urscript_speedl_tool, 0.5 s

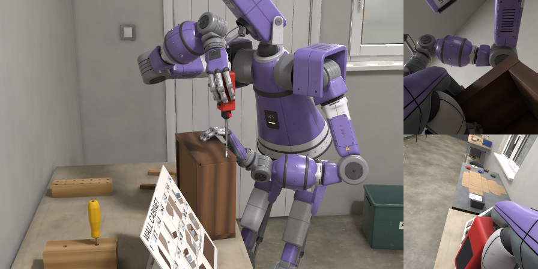R 75 351 1505, 25 97 -8, -17 -4 -98, 32, tips -4 22 121, 25 63 124, 6 73 126, -13 68 122. L 0 539 1675, -97 0 -25, 1 100 -5, 10, tips 17 -34 124, 20 -59 125, 5 -58 125, -12 -58 122. Base. Camera 791, 0 29 96, 100 1 0

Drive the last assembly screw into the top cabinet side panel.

speedl(in_tool([-0.004, -0.001, 0.017, 0.00, 0.00, 0.00]), a=5) # right
rq_move(211) # right
set_thumb([0.000, 0.000, 0.000]) # right
set_index([0.000, 0.005, 0.004]) # right
set_middle([0.000, 0.000, 0.000]) # right
set_ring([0.000, 0.000, 0.000]) # right
speedl(in_tool([0.000, 0.000, 0.000, 0.00, 0.00, 0.00]), a=5) # left
rq_move(255) # left
set_thumb([0.000, 0.000, 0.000]) # left
set_index([0.000, -0.006, 0.003]) # left
set_middle([0.000, 0.000, 0.000]) # left
set_ring([0.000, 0.000, 0.000]) # left
set_base([0.000, 0.000, 0.000])
